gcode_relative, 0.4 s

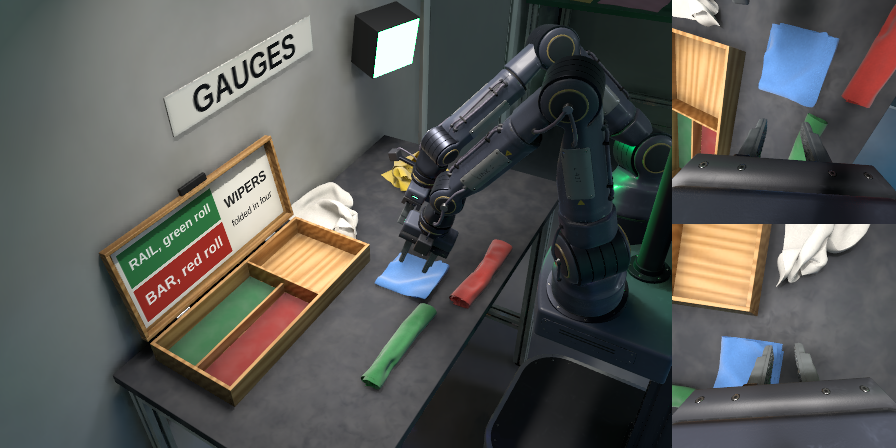R 515 112 117, 35 10 -93, 23 -97 -2, 28. L 403 266 133, 33 0 -94, -93 -20 -32, 45. Base. Camera -94 1193 1068, 48 -63 -62, -82 -56 -7

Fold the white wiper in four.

T1 G91 G1 X27.0 Y4.4 Z0.2 A4.9 B3.7 C-12.0 S23.6
T2 G91 G1 X7.0 Y4.3 Z6.1 A-1.0 B3.0 C2.1 S44.9
